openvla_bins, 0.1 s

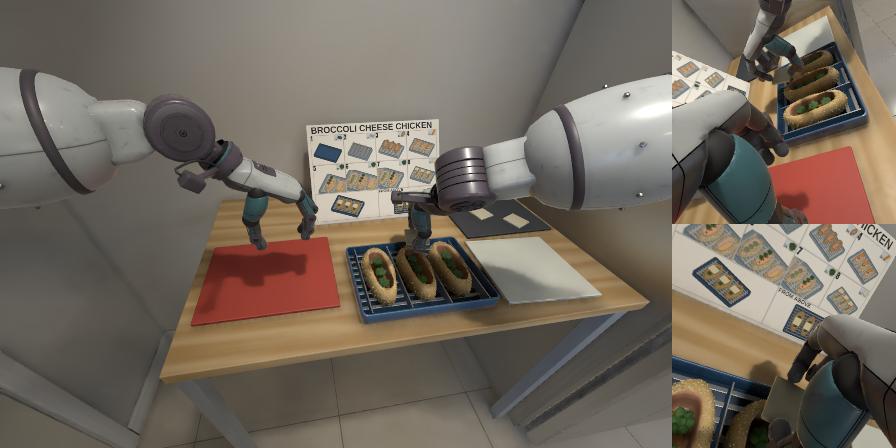R 193 32 635, 1 78 63, 10 -62 77, 29, tips 24 24 135, 24 92 136, 9 55 79. L -106 24 520, -1 79 61, -90 25 -34, 67, tips 22 -14 153, 30 -101 155, 6 -102 155. Base. Camera 1367, 0 -79 -61

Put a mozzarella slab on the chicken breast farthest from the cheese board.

113 135 119 128 119 121 29 128 128 128 128 128 128 128 128 128 128 128 128 128 128 128 145 128 128 128 128 128 128 128 128 128 128 128 128
